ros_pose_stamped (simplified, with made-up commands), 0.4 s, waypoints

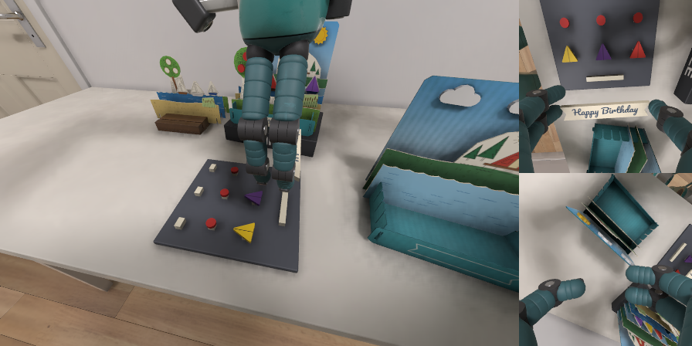R 437 -216 275, -1 -1 -100, -56 83 0, 37, tips 0 -28 129, 12 27 131, -12 26 131. L 357 20 122, 0 -9 -100, 99 -11 1, 91, tips 0 55 145, 12 -50 147, -12 -55 146. Base. Head 11 43. Camera 189 16 229, 72 14 -68, 19 -98 0
right_pose: {position: {x: 0.4372, y: -0.2158, z: 0.2750}, orientation: {x: 0.292, y: -0.956, z: 0.002, w: 0.005}}
right_gripper: {position: 0.0371}
right_thumb: {thumb_x: 0.0000, thumb_y: -0.0277, thumb_z: 0.1291}
right_index: {index_x: 0.0115, index_y: 0.0268, index_z: 0.1308}
right_middle: {middle_x: -0.0115, middle_y: 0.0262, middle_z: 0.1307}
left_pose: {position: {x: 0.3568, y: 0.0202, z: 0.1224}, orientation: {x: 0.743, y: 0.667, z: -0.030, w: 0.034}}
left_gripper: {position: 0.0907}
left_thumb: {thumb_x: 0.0000, thumb_y: 0.0554, thumb_z: 0.1452}
left_index: {index_x: 0.0115, index_y: -0.0501, index_z: 0.1468}
left_middle: {middle_x: -0.0115, middle_y: -0.0547, middle_z: 0.1463}
base: {forward: 0.0000, left: 0.0000, turn_left: 0.000}
head: {pan: 0.193, tilt: 0.748}

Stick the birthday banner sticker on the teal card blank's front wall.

right_pose: {position: {x: 0.4373, y: -0.2160, z: 0.2750}, orientation: {x: 0.292, y: -0.956, z: 0.001, w: 0.005}}
right_gripper: {position: 0.0372}
right_thumb: {thumb_x: 0.0000, thumb_y: -0.0270, thumb_z: 0.1292}
right_index: {index_x: 0.0115, index_y: 0.0271, index_z: 0.1309}
right_middle: {middle_x: -0.0115, middle_y: 0.0254, middle_z: 0.1307}
left_pose: {position: {x: 0.3568, y: 0.0200, z: 0.1220}, orientation: {x: 0.743, y: 0.667, z: -0.030, w: 0.034}}
left_gripper: {position: 0.0883}
left_thumb: {thumb_x: 0.0000, thumb_y: 0.0541, thumb_z: 0.1453}
left_index: {index_x: 0.0115, index_y: -0.0498, index_z: 0.1468}
left_middle: {middle_x: -0.0115, middle_y: -0.0520, middle_z: 0.1466}
base: {forward: -0.0037, left: -0.0140, turn_left: 0.010}
